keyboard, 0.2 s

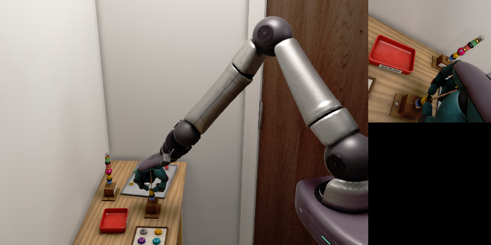R -112 757 1176, 0 100 0, -94 0 33, 6, tips 18 31 107, 19 60 108, 7 44 68, -10 41 61, -21 40 55. Base. Camera 829, -1 41 91, 100 2 0

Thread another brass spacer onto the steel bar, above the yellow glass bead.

> z11 thumb -1 -4 0 index -1 7 -1 middle 0 0 3 ring 0 0 2 little 0 -1 2
